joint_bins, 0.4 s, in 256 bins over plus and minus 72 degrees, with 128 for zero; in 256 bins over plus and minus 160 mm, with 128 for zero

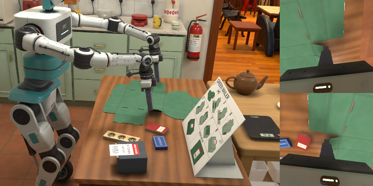R joints 81 15 -89 52 78 -76 37, 645 -139 857, 17 0 -99, -2 100 -1, 0. L joints 81 30 -87 60 78 -76 32, 637 255 857, 17 2 -99, -2 100 1, 0. Torso joints 365. Base. Camera 800 -1629 1614, -13 90 -41, 99 16 5

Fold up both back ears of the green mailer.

123 130 128 126 126 133 125 0 123 129 128 125 126 133 124 1 128 128 128 128
